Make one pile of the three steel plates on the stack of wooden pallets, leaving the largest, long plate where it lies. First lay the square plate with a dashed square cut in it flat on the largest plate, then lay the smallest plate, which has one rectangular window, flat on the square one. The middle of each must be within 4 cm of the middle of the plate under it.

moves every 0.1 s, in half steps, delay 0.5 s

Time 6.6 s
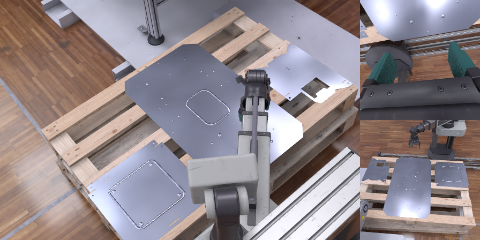C552 R546839512500600500577500564094e543791487

hold
B500498503
B500492510
B500484521
B500475532
B499467542
B498459551
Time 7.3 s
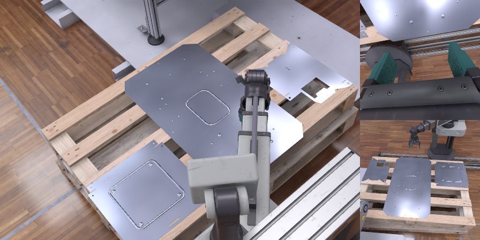C552 R546839512500600500577500564094e543791488

B496452559
B493445567
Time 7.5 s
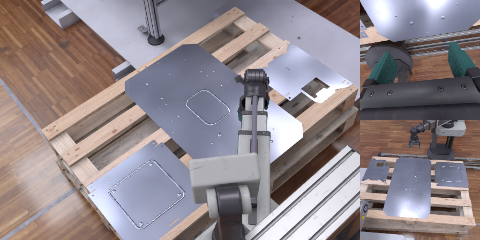C552 R545839514500600500576500565094e543791488

B490440573
B486436578
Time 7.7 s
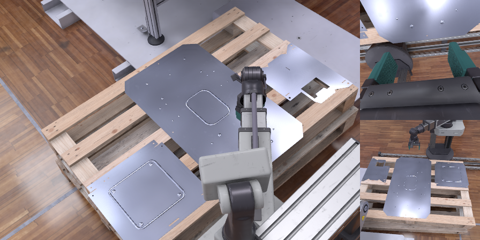C552 R542839518500600500572500570094e541791493

B481434582
B477432586
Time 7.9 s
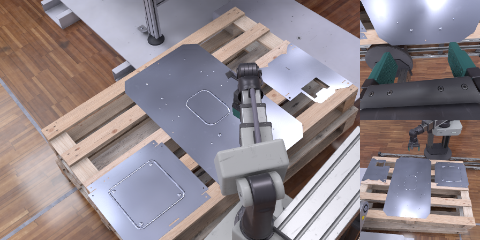C552 R538839524500600500566500575094e539791499

B473432586
B469434586
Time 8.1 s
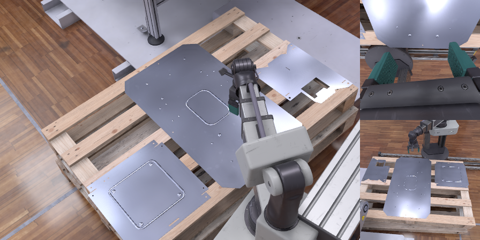C552 R534839529500600500558500582094e537791504

B465438583
B464445579
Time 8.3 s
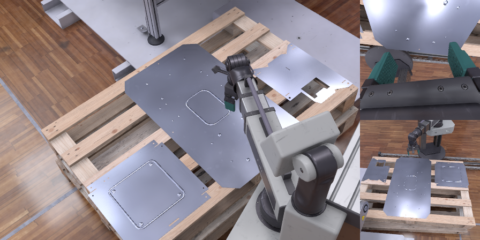C552 R530839534500600500548500588094e536791509

B464450575
B465456569
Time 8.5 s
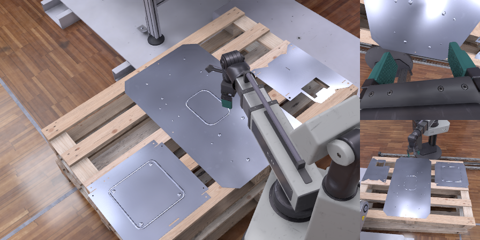C552 R525839537500600500537500593094e535791514

B466463563
B470471553
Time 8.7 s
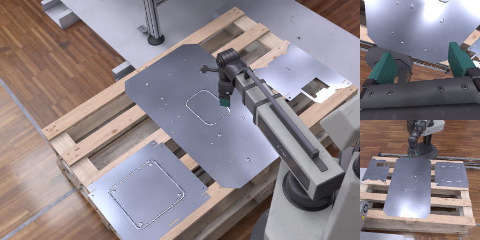C552 R523839538500600500525500597094e535791516

B475477544
B480483534
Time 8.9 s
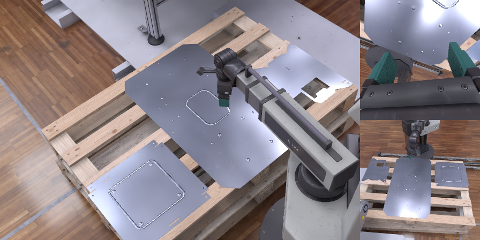C552 R521839538500600500515500599094e535791517

B486488524
B492494514
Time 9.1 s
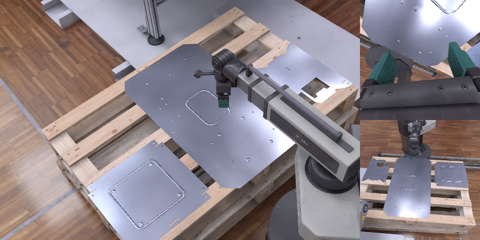C552 R520839536500600500505500600094e536791517

hold
hold
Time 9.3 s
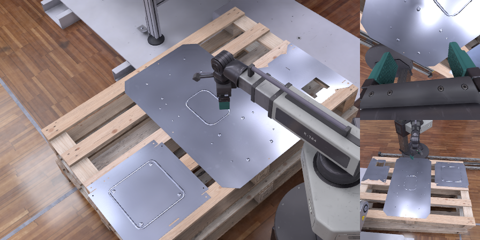C552 R519839534500600500499500600094e537791516

hold
hold
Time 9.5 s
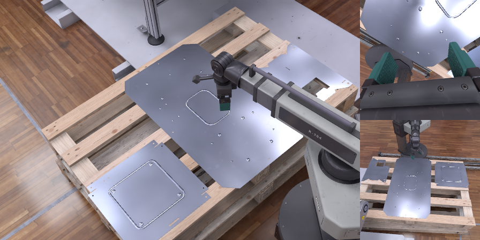C552 R519839533500600500496500600094e537791516

hold
hold
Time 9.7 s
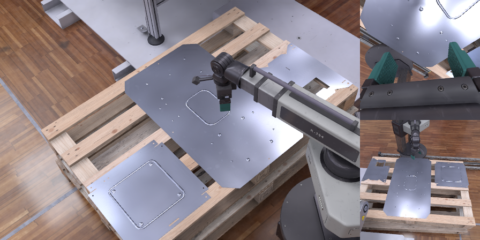C552 R519839532500600500494500600094e537791515

R502500524514502497478
R504496554531506496500
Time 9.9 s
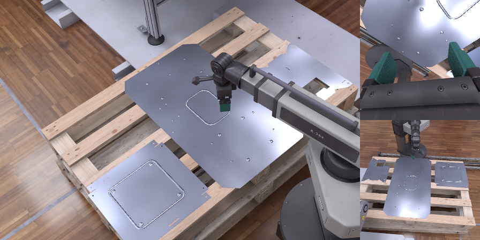C552 R519839532500600500494500600094e537791515

R507488592554508493500
R509472619568510492500
R505450637585506492500
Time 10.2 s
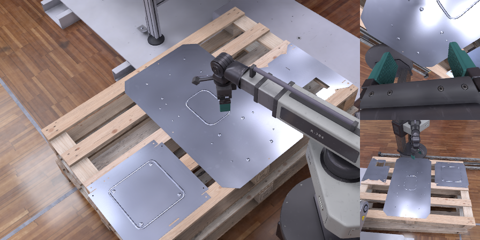C552 R519839532500600500494500600094e537791515

R500424643595498493500
R487400636600488493500
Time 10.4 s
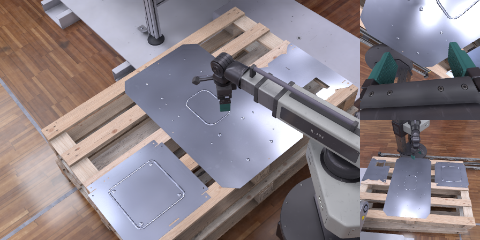C552 R519839533500600502494498600094e537791515

R472380625602480492500
R452366600597470490500
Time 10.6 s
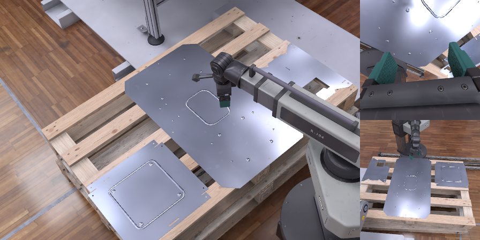C552 R520838544503597522497478598085e536791516

R434358575596458489500
R411362545589444485500
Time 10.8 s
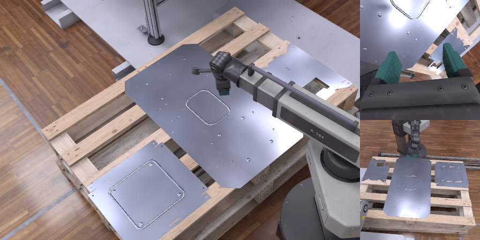C552 R520833557506588547499453588072e536790517

R389376519580434482500
R365412485560422486500
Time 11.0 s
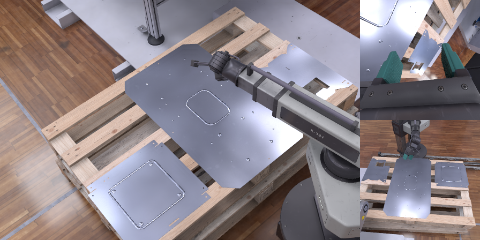C552 R519827567505575566495434575072e535790517

R350448457538412492500
R345476428520402497500
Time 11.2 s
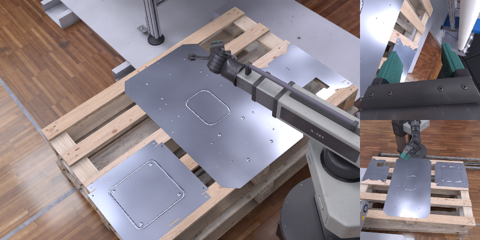C552 R514812579498545589486411544072e533790518

R355490406508400500500
R371496383503396500500
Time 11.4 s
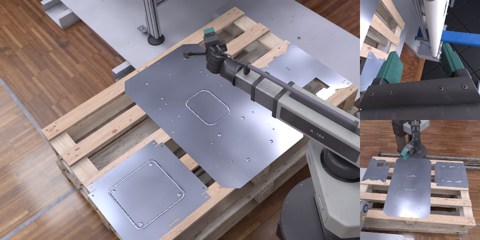C552 R505800583483519597476404515072e532790519

R390502369499396499500
R417514355496394493500
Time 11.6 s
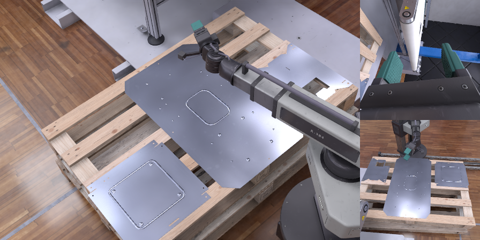C552 R492793581460504591471405492072e530791520

R444528347490396485500
R475548346482398472500
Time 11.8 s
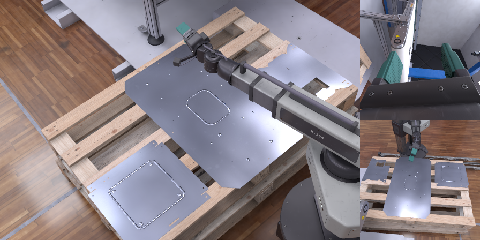C552 R478791574434500575475406478072e529791521

R502562356478404460500
R526568376477416451500
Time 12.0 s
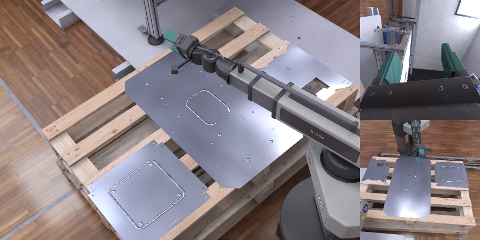C552 R466791563414500550483406471072e527791522

R542566397479428450500
R546554422483444454500
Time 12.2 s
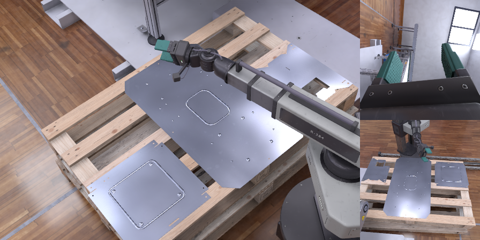C552 R459792549402503520491406468072e525791523

R541540448488460464500
R526522472494476478500
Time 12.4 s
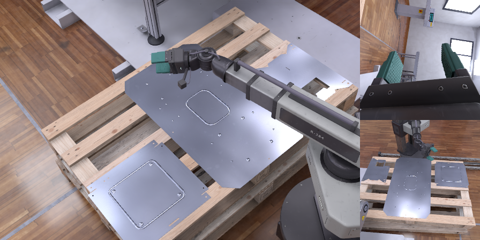C552 R457797535401512488492405471072e524791525

hold
hold
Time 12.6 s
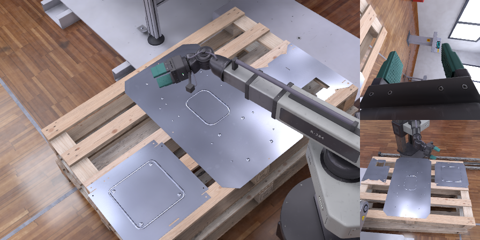C552 R460803524411525463484405474072e522790526

hold
hold
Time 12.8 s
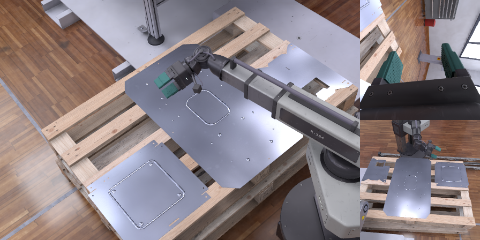C552 R465807517422534447475406476072e521791526

hold
hold
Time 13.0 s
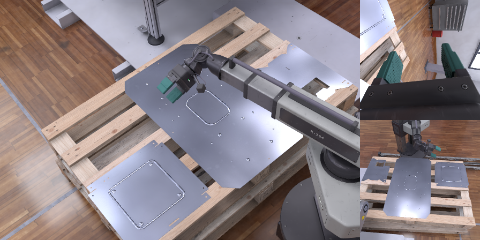C552 R467809515428538442471407476072e521790527

R500506500
R500512500e500512500
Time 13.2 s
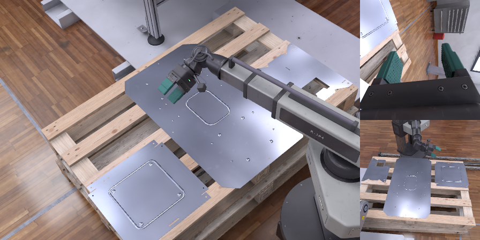C552 R467809515429538441470408475072e521790527

R500522500e500522500
R500530500e500530500
R500540500e500540500
R500548500e499546499
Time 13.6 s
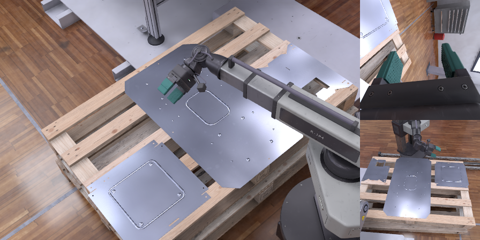C552 R467809515429538441470408475072e521791527

R500556500e499550499
R500564500e497552497
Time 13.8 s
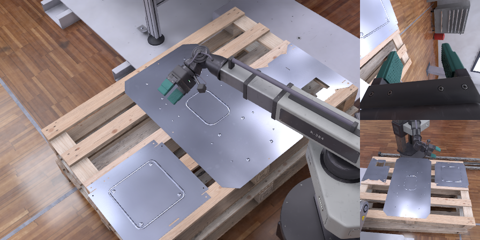C552 R467811515429538441470408475072e521791527

R500566500e497552497
R500560500e499550499
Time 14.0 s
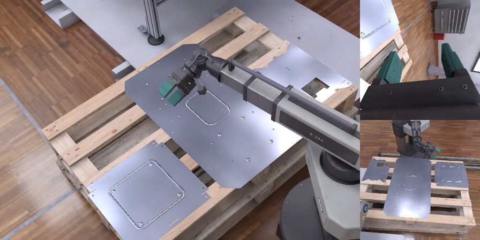C552 R467815515429538441470408475072e521796527

R500558500e499552499
R500558500e500552500
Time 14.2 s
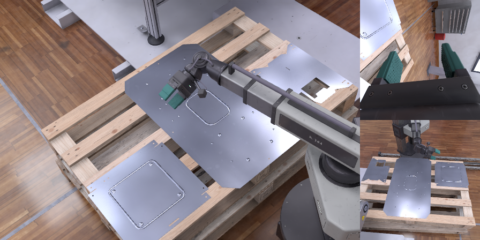C552 R467820515429539441470408475072e521801527

R500560500e499552499
R500560500e499552499
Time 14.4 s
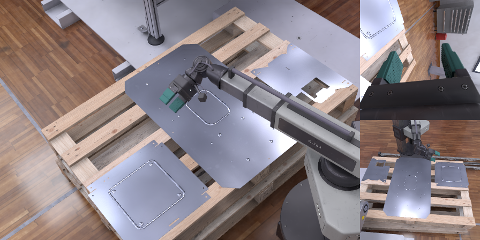C552 R467825515429540442469408474072e520806527

R500560500e499552499
R500558500e500550500
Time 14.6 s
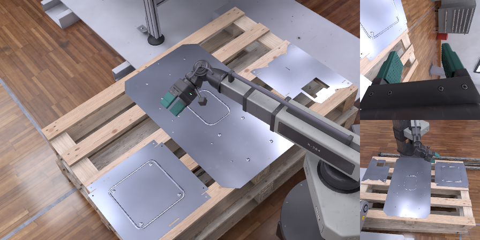C552 R467830515429540442469408474072e520811527

R500558500e500550500
R500556500e500552500
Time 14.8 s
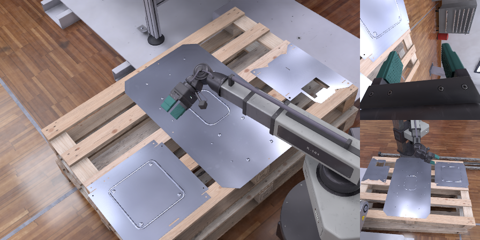C552 R467835515429540442469408474072e520816527

R500556500e500552500
R500558500e500552500
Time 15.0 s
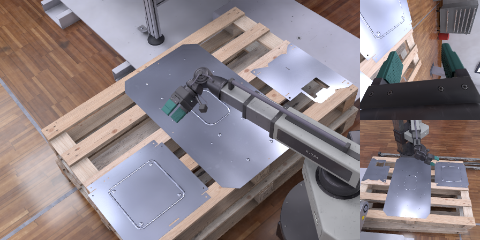C552 R467840515429540442469408474072e520821527

R500558500e500552500
R500560500e499552499
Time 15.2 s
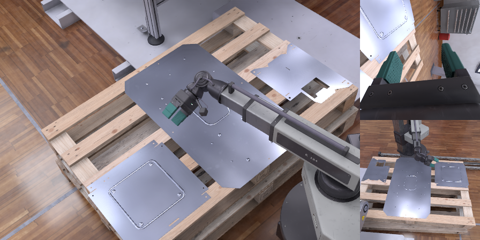C552 R467845515429540442469408474072e520826527

R500560500e500552500
R500558500e500552500
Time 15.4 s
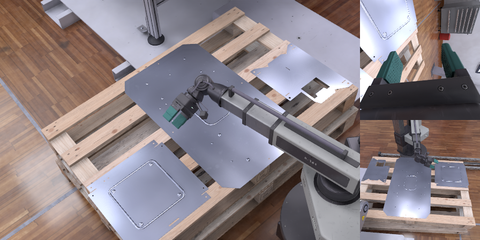C552 R467850515429540442469408474072e520831527

R500558500e500552500
R500558500e500552500
